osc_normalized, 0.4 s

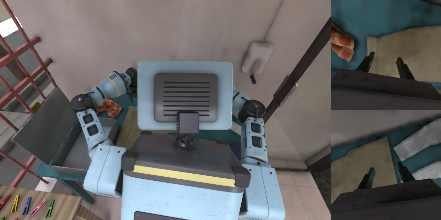R 665 -72 822, 18 0 -98, 1 -100 0, 63. L 598 306 814, 0 0 -100, 0 -100 0, 63. Base. Camera -133 31 1569, 67 8 -74, 14 -99 2

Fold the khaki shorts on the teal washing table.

[0.266, 0.114, -0.162, 0.011, -0.075, -0.002, -0.05, 0.125, -0.033, -0.136, 0.001, -0.005, -0.001, -0.05, 0.000, 0.000, 0.000]
